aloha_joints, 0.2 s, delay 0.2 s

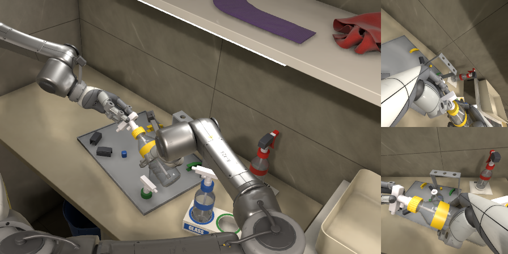R joints 81 54 -74 111 -96 55 -90, 510 13 203, -35 54 -76, 92 6 -39, 17, tips 16 33 131, 24 70 134, 6 63 132, -11 68 130. L joints 59 86 -60 129 -113 25 -40, 525 132 273, 17 -97 -19, -79 -25 56, 10, tips 16 -35 134, 25 -62 135, 6 -60 135, -12 -47 60. Torso joints 714. Base. Camera 29 -606 976, 55 55 -63, 76 -65 10
[1.031, 1.502, -1.043, 2.251, -1.964, 0.432, -0.705, 0.10, 0.016, -0.035, 0.134, 0.025, -0.062, 0.135, 0.006, -0.060, 0.135, -0.012, -0.047, 0.060, 1.421, 0.947, -1.283, 1.942, -1.684, 0.956, -1.564, 0.16, 0.016, 0.033, 0.131, 0.024, 0.070, 0.134, 0.006, 0.063, 0.132, -0.011, 0.068, 0.130, 0.714, 0.000, 0.000, 0.000]

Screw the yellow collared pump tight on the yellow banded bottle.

[0.641, 1.408, -0.727, 2.220, -2.604, 0.069, -0.759, 0.00, 0.008, -0.067, 0.120, 0.022, -0.045, 0.128, 0.006, -0.048, 0.128, -0.012, -0.047, 0.060, 1.420, 0.947, -1.283, 1.940, -1.681, 0.955, -1.563, 0.03, 0.015, 0.038, 0.130, 0.024, 0.066, 0.133, 0.006, 0.063, 0.132, -0.011, 0.067, 0.130, 0.714, 0.000, 0.000, 0.000]
